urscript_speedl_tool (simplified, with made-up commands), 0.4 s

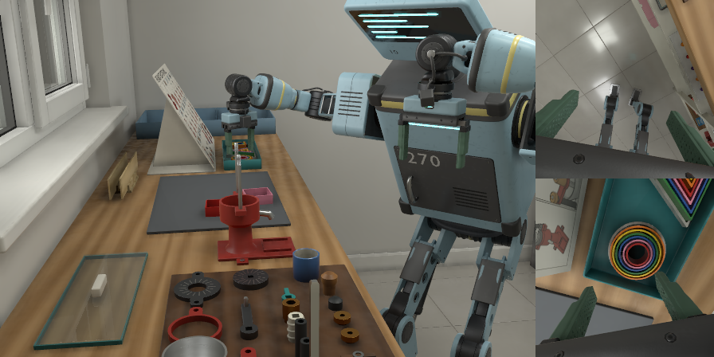R -99 410 1792, -1 100 0, 80 0 61, 74. L 326 277 1098, 0 100 0, -78 0 63, 110. Base. Camera 1328, -1 28 96, 100 2 0

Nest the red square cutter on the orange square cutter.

right: speedl(in_tool([-0.183, -0.148, -0.002, 0.00, 0.01, -0.55]), a=5)
right: rq_move(84)
left: speedl(in_tool([0.000, 0.000, 0.000, 0.00, 0.00, 0.00]), a=5)
left: rq_move(0)
set_base([0.000, 0.000, 0.000])
